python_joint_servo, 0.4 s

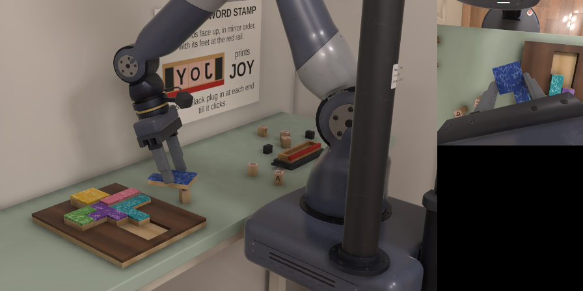R joints -26 34 99 -1 65 0, 360 145 80, -28 -15 -95, -45 89 -1, 54. Torso joints 494. Camera -434 845 496, 66 -68 -32, -72 -70 1
arm.servo_j([-0.458, 0.599, 1.735, -0.014, 1.127, -0.001])
arm.gripper.move(0.054)
torso.move(0.494)

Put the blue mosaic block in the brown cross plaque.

arm.servo_j([-0.632, 0.610, 1.717, 0.146, 1.105, 0.365])
arm.gripper.move(0.048)
